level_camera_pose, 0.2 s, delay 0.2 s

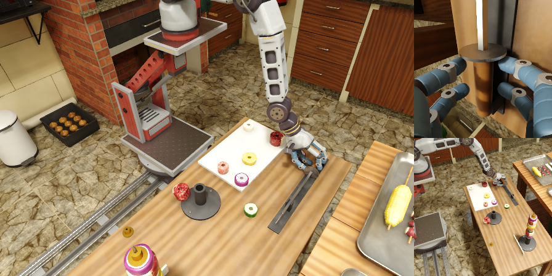R 362 780 691, 54 76 -36, -59 64 48, 37, tips 18 -27 147, 18 26 147, -18 27 147, -18 -26 147. Base. Camera 826, -3 68 74, 100 4 0
R591695423554576464441564548037t500500500i500500500m500500500r500500500 B500500500

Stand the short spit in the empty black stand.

R592697422554576464441565548021t500508500i500491500m500491500r500509500
